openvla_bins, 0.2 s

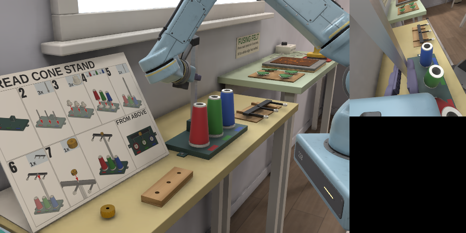R 62 -114 1065, 52 6 85, 84 17 -52, 13. Camera 420, -1 -95 -32

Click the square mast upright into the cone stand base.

127 126 128 128 128 128 0
